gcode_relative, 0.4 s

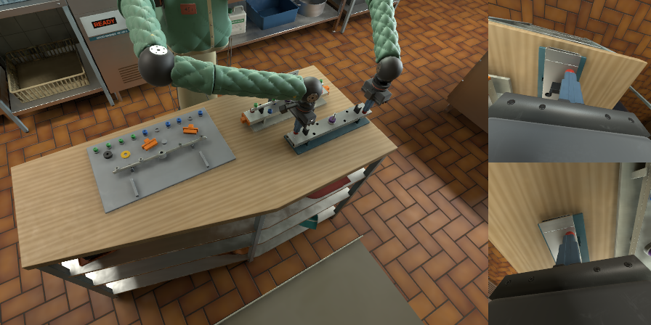R 751 241 80, 1 0 -100, -99 -15 -1, 0. L 736 587 79, 0 0 -100, 99 15 0, 0. Base. Camera 1358 -246 938, -50 22 -84, 33 94 5

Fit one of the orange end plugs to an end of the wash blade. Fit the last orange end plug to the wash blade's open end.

T1 G91 G1 X-17.6 Y-63.6 Z27.1 A0.0 B-0.3 C-8.0 S44.2
T2 G91 G1 X-9.7 Y-40.8 Z54.7 A0.0 B0.0 C2.9 S44.4
M100 (base) 0.4 -0.2 -0.1
